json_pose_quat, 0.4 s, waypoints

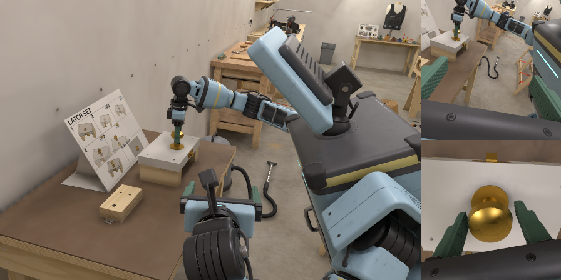R 545 -475 158, 1 1 -100, -7 100 1, 62. L 358 211 365, -3 -99 -12, -100 3 3, 110. Camera 370 772 724, 3 -91 -41, -99 -7 7
{"right": {"position": [0.545, -0.475, 0.158], "rotation": [0.007, -0.033, 0.999, 0.004], "gripper": 0.062}, "left": {"position": [0.358, 0.211, 0.365], "rotation": [0.485, 0.529, -0.527, 0.454], "gripper": 0.110}}

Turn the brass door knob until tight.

{"right": {"rotation": [0.004, -0.469, 0.883, 0.002]}, "left": {"rotation": [0.484, 0.530, -0.527, 0.455]}}
